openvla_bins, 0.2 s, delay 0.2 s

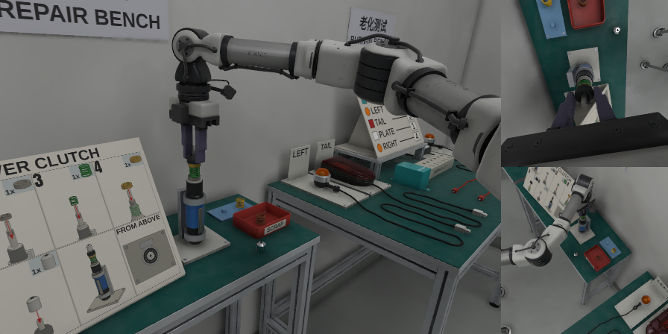R -123 -26 745, -5 94 34, 73 26 -63, 32. Camera 1204, 4 -94 -33

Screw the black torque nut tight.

129 128 129 126 146 135 3
